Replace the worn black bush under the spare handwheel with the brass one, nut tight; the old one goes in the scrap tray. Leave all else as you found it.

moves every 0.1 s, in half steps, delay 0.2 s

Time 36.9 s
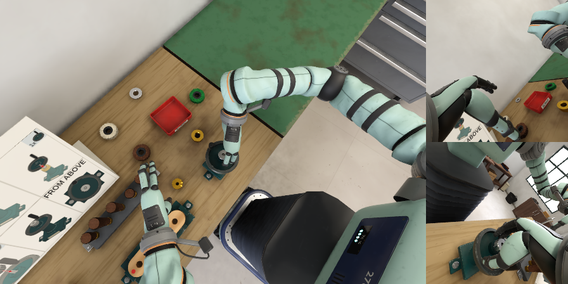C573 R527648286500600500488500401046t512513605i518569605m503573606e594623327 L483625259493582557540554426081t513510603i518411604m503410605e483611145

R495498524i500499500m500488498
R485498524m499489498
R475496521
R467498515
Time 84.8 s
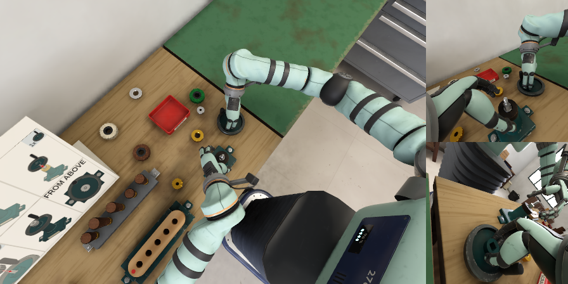C573 R532674319500600500489500401027t513518604i517558605m503556605e602630327 L520653280537586534569499427060t513499605i518427606m504425605e486631183

Rt500494500i500508500 L507510503i500505500m500505500
Rt500495500i500507500 L504502501t500497500i500505500m500505500
Lt500497500i500505500m500505500
Ri501503500m501501500 Li500505500m500505500
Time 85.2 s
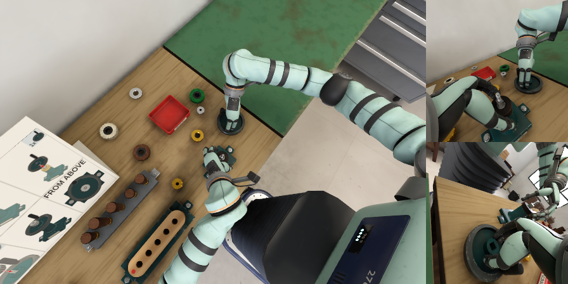C573 R532674319500600500489500401037t513514604i517565605m503563605e602630327 L522657282537586534569499427051t513496605i518433605m504431605e489635184

L501496498t500497500i500505500m500505500
Rt500501500 Lt500497500i500500499m500505500
Rt500508500i500495500m500498500 Lt500497500i500499500m500505500
Rt501514498i499491499m500496499 Lt500496500m500500499
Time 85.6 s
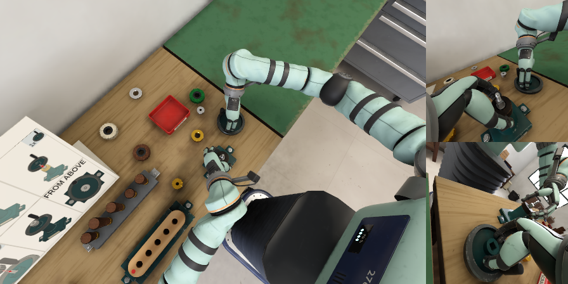C573 R532674319500600500489500401040t513513604i518568605m504564605e602630327 L522657282537586534569499427044t513493605i518437606m504436606e489635184

R503500499t501517497i499488499m500495499 Lt500496499m500500499
Rt501512498 Lt500495500
Rt501507499i500497500m500496500 Lt500494500
Rt500504500i500498500m500498501 Lt500496500i500503500
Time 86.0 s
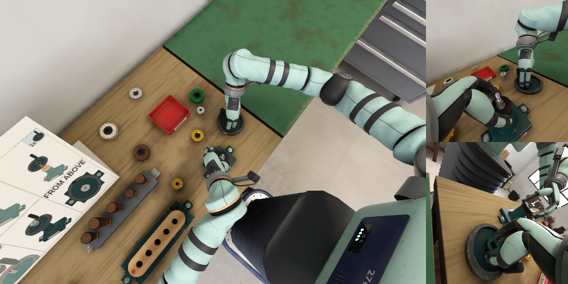C573 R532674319500600500489500401026t513522603i517561605m504560604e602630327 L522657282537586534569499427040t513489605i518436606m504436605e489635184

Rt500502500i501500500 Lt500491499i500507499m500504500
Rt500501500i500501500m500501500 L501496498t501485497i500512497m500507498
Rt500499500 L501486498t501484497
Ri500501500m500501500 L501474498t501483497i499512498m500508498
Rt500499500i500501500 L501464498i499511498
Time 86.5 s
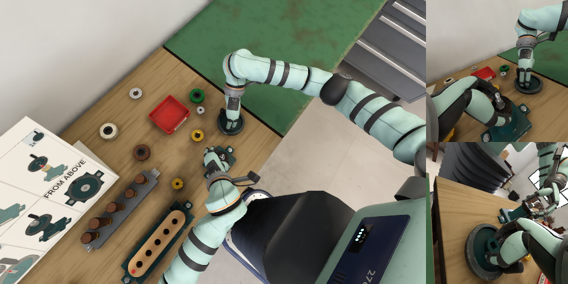C573 R532674319500600500489500401026t513521604i518561605m504558605e602630327 L522657282537586534569499427036t513486605i518438605m503437605e489635184

Rt500499500i500502500 L498454499
L491440507500496500500
Rt500499500 L480438520500492500500e483456528
L459470540500486500500
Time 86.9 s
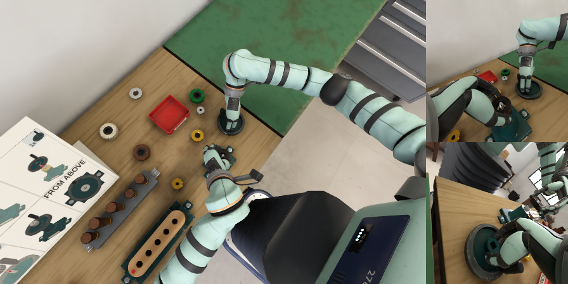C573 R532674319500600500489500401028t513520604i518562605m504559605e602630327 L521648282537586534569499428036t513487605i518439605m503438605e487631186

L439506560499480502500
L430524568501476503500
L428530567502474501500
Rt500499500 L428530567502474501500
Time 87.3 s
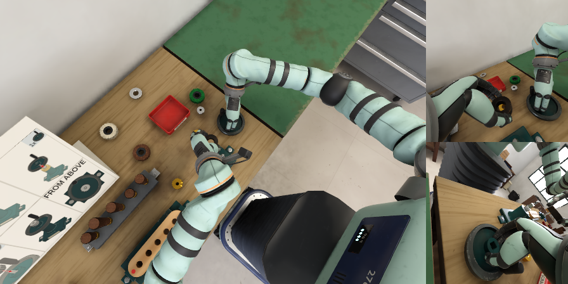C573 R532674319500600500489500401029t513520604i517563605m504559605e602630327 L511645293532587538577499436036t513487605i518439605m503438605e486625193

L427528569502474501500
L427528569501474503500
L431528566501476503500e528486562
L440526557501478503500e528482557
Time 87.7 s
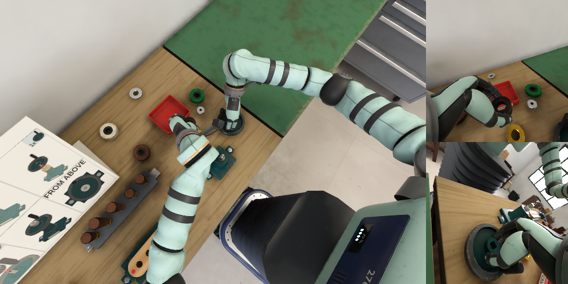C573 R532674319500600500489500401029t513519604i517563605m504559605e602630327 L494652308525587543588499452036t513487605i518439605m503438605e490626204

L451520546501482503500
Rt500496500m500505500 L465512530501488503500
L479504516501492503500
L492500505
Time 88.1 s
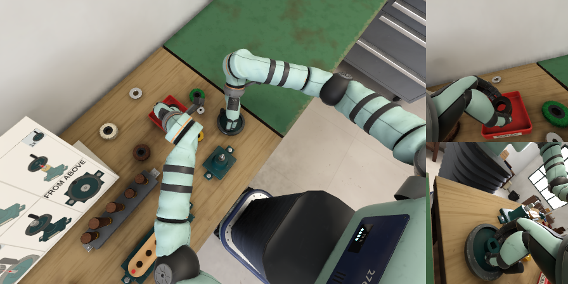C573 R532674319500600500489500401029t513519604i517563605m504559605e602630327 L482657321518587546594499465036t513487605i518439605m503438605e496623216

L498498499502498501500
Rt500499501
hold
L501500496
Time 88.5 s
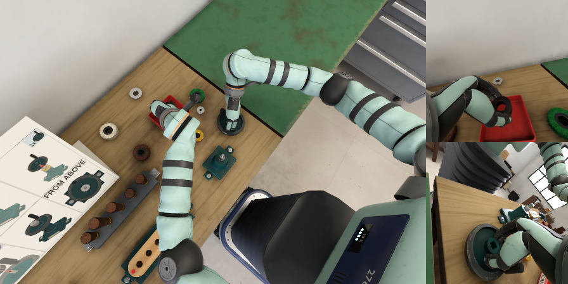C573 R532674319500600500489499401035t513516604i517563605m504563605e602630327 L480658322516587547595500468036t513487605i518439605m503438605e498622219

L499516497
Rt500498500i500501500 L496534500
Rt500497500 L496546499
L499546497
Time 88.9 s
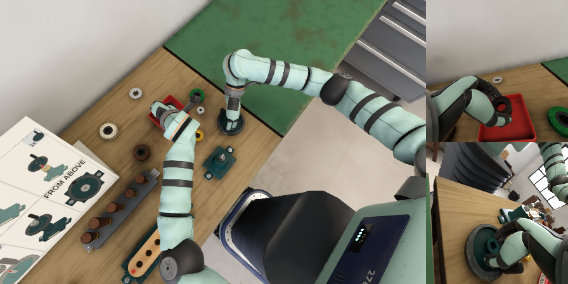C573 R532674319500600500489500401035t513516604i517563605m504564605e602630327 L479661322516587547595500468036t513487605i518439605m503438605e498623219

L501534498
Rt500496500 L501524496
L501518496
Rt500496501 L501514496
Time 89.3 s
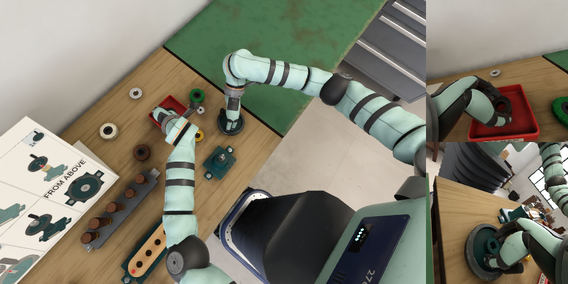C573 R532674319500600500489500401036t513516604i517564605m504564605e602630327 L479670323516587547595500468036t513487605i518439605m503438605e501626220

Ri500500501 L501506496
hold
hold
hold
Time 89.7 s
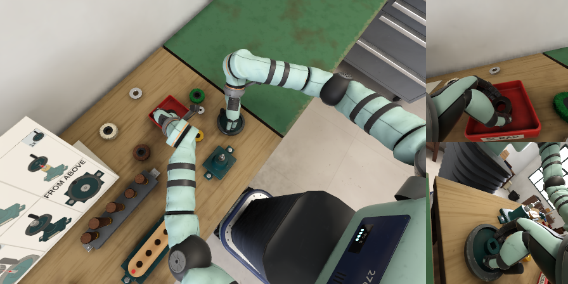C573 R532674319500600500489500401038t512514605i517564605m504564605e602630327 L479673322516587547595500468036t513487605i518439605m504438605e502627220

Rt500499500 L501502498500500500500t500486498i500508499m500505499
Ri501500499 Lt500495500i500503500m500502500
Lt500501500i500499500m500499500
Rt501500500 Lt500501500i500498500m500498501
Lt500501500i500498500m500497501
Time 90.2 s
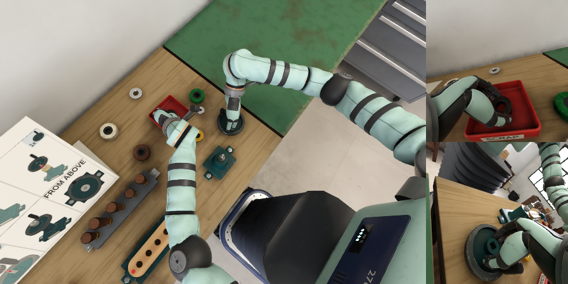C573 R532673319500600500489500401038t512513605i518564606m504564605e602630327 L479673323516587548595501468037t513488605i518439606m504438605e502627220

L501496498t500501500i500497500m500496501
Ri499500501 L501478498t500504500i500493500m500492501
L501454498t500505500i500493500m499490501
L504434495500504500500t500503500m500494500e481474495
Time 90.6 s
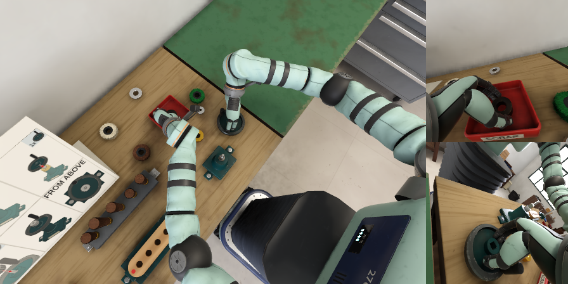C573 R532674319500600500489500401038t513514605i518564605m504564605e602630327 L479673323516587547595501468041t513490605i518436606m504437605e502627220

Rt500500499 L507430492500508500500t500500499m500498500e476470491
L511448487500520500500
Rt500501500 L515470482497532501500
L518486479497536503500t500499500
